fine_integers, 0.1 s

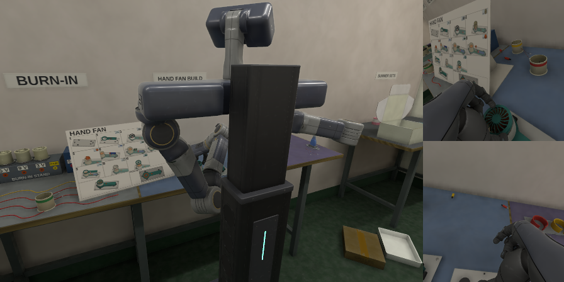R 403 -323 135, 10 42 -90, 97 -26 -1, 47, tips 15 4 125, 15 89 126, 6 44 74, -10 40 66, -22 39 59. L 390 -16 84, 35 -8 -93, -50 -86 -11, 32, tips 15 -13 124, 16 -76 125, 6 -45 63, -10 -43 56, -22 -42 51. Base. Camera -551 326 533, 86 -39 -32, -41 -91 1
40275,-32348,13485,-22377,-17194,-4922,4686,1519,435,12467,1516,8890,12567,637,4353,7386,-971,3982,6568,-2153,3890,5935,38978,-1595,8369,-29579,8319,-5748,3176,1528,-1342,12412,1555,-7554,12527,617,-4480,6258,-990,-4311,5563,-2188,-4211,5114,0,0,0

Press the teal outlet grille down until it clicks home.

40264,-32349,13501,-22393,-17210,-4906,4724,1519,399,12465,1519,8908,12567,639,4365,7351,-974,3989,6575,-2135,3888,5943,38997,-1646,8893,-29531,8315,-5860,1707,1530,-2335,12316,1642,-6484,12352,618,-4483,6250,-1020,-4253,5572,-2150,-4214,5128,2,-11,2
